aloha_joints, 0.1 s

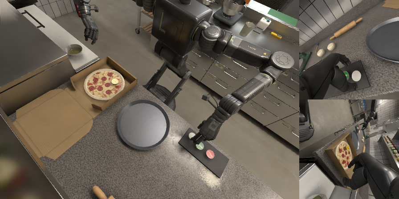R joints 79 84 -78 109 123 -57 -96, 421 -326 163, 52 8 -85, -15 99 0, 21, tips 15 22 124, 15 72 125, 6 43 75, -10 40 66, -21 39 60. L joints 72 105 -86 115 72 -39 35, 353 503 86, 3 -10 -100, -97 -24 0, 65, tips 15 -7 125, 23 -87 126, 6 -86 126, -10 -40 66, -21 -39 60. Torso joints 337. Base. Camera 744 431 765, -44 -29 -85, -70 70 12
[1.249, 1.829, -1.504, 2.004, 1.260, -0.685, 0.614, 0.67, 0.015, -0.007, 0.125, 0.023, -0.087, 0.126, 0.006, -0.086, 0.126, -0.010, -0.040, 0.066, -0.021, -0.039, 0.060, 1.384, 1.474, -1.355, 1.895, 2.153, -0.995, -1.670, 0.22, 0.015, 0.022, 0.124, 0.015, 0.072, 0.125, 0.006, 0.043, 0.075, -0.010, 0.040, 0.066, -0.021, 0.039, 0.060, 0.337, 0.000, 0.000, 0.000]

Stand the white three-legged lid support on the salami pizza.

[1.243, 1.823, -1.517, 2.003, 1.241, -0.671, 0.629, 0.66, 0.015, -0.009, 0.125, 0.023, -0.085, 0.126, 0.006, -0.085, 0.125, -0.010, -0.040, 0.066, -0.021, -0.039, 0.060, 1.384, 1.474, -1.355, 1.895, 2.152, -0.995, -1.670, 0.22, 0.015, 0.022, 0.124, 0.015, 0.072, 0.125, 0.007, 0.043, 0.074, -0.010, 0.040, 0.066, -0.021, 0.039, 0.060, 0.337, 0.000, 0.000, 0.000]
